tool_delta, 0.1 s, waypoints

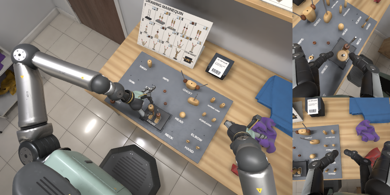R 318 783 126, 28 86 43, 83 1 -56, 13, tips 0 -16 144, 23 102 129, 0 15 146, -23 99 132. L -53 868 247, 57 82 -7, -7 -3 -100, 41, tips 0 30 145, 23 -101 131, 0 -28 147, -23 -103 129. Base. Camera 1049, -8 94 32, 100 9 0

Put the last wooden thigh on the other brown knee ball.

R500499499500500499501t500500500i500500500m500500500r500503497 L490495474500500500501t500500500i500497497m500500500r500500500 B500500500
